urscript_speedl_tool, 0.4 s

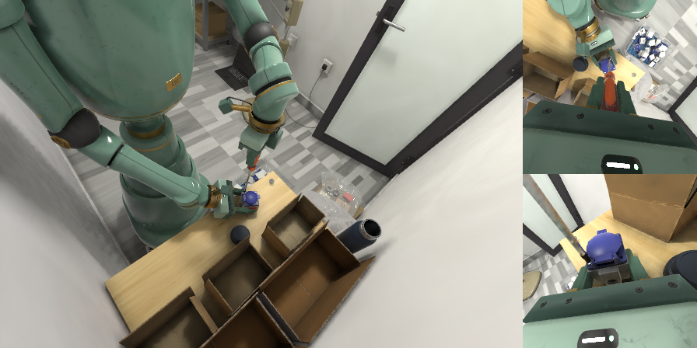R 99 692 346, 90 41 15, 16 1 -99, 51. L 74 468 363, 0 100 0, 47 0 88, 23. Base. Camera 1461, 16 82 55, 98 -20 0

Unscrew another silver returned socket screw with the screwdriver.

speedl(in_tool([0.000, 0.000, 0.000, 0.00, 0.00, 0.00]), a=5) # right
rq_move(159) # right
speedl(in_tool([-0.004, -0.005, 0.000, -0.01, 0.01, -2.23]), a=5) # left
rq_move(255) # left
set_base([0.000, 0.000, 0.000])
